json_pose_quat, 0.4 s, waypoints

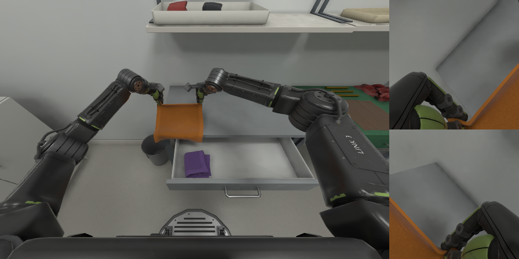R 648 -27 857, 11 4 -99, 95 28 12, 0, tips 13 40 125, 24 49 125, 6 52 126, -10 43 56, -22 42 51. L 648 181 854, 11 -2 -99, -96 27 -11, 0, tips 14 -39 125, 24 -48 125, 6 -51 126, -10 -43 56, -22 -42 51. Base. Head 0 50. Camera 101 1 1279, 64 0 -77, 0 -100 0
{"right": {"position": [0.648, -0.027, 0.857], "rotation": [0.034, 0.600, 0.798, 0.049], "gripper": 0.000, "thumb": [0.013, 0.040, 0.125], "index": [0.024, 0.049, 0.125], "middle": [0.006, 0.052, 0.126], "ring": [-0.010, 0.043, 0.056], "little": [-0.022, 0.042, 0.051]}, "left": {"position": [0.648, 0.181, 0.854], "rotation": [0.035, -0.601, 0.797, -0.042], "gripper": 0.000, "thumb": [0.014, -0.039, 0.125], "index": [0.024, -0.048, 0.125], "middle": [0.006, -0.051, 0.126], "ring": [-0.010, -0.043, 0.056], "little": [-0.022, -0.042, 0.051]}, "base": [0.000, 0.000, 0.000], "head": [0.000, 0.870]}

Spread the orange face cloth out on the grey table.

{"right": {"position": [0.664, -0.027, 0.850], "rotation": [0.035, 0.600, 0.798, 0.050], "thumb": [0.017, 0.058, 0.119], "index": [0.022, 0.041, 0.122], "middle": [0.006, 0.043, 0.122], "little": [-0.021, 0.041, 0.052]}, "left": {"position": [0.663, 0.181, 0.846], "rotation": [0.036, -0.601, 0.798, -0.040], "thumb": [0.016, -0.058, 0.118], "index": [0.022, -0.040, 0.122], "middle": [0.006, -0.042, 0.121], "little": [-0.021, -0.041, 0.052]}, "head": [0.000, 0.866]}
